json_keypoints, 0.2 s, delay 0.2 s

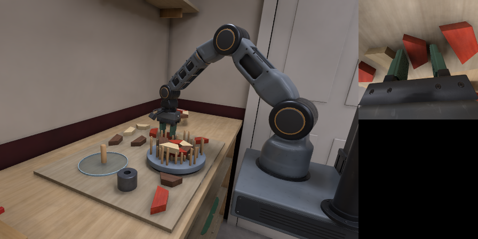R 537 -138 43, 0 0 -100, 99 -10 0, 43. Base. Camera 149 664 373, 37 -88 -29, -91 -40 7
{"arm": {"points": [537.1, -138.5, 163.1, 506.2, -135.0, 43.0, 568.6, -141.6, 43.2]}, "base": [0.0, 0.0, 0.000]}

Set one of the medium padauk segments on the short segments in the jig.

{"arm": {"points": [536.4, -138.2, 150.8, 525.6, -136.9, 30.8, 548.2, -139.3, 30.9]}, "base": [0.0, 0.0, -0.001]}
